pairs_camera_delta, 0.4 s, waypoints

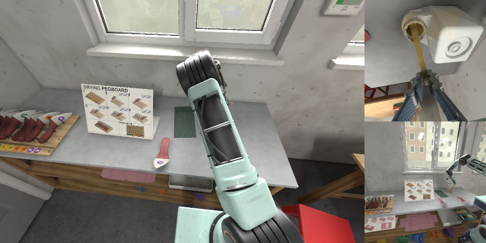R 265 -105 863, 61 49 62, -6 -75 65, 12. Base. Head 6 49. Camera 762, 0 -66 -75

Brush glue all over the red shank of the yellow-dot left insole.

position x=+11 y=+6 z=+9 rotation rx=-0.2 ry=-4.0 rz=+3.2 grip=-3 | base forward=+0 left=+0 turn_left=+0.0 | head pan=-0.2 tilt=-0.1
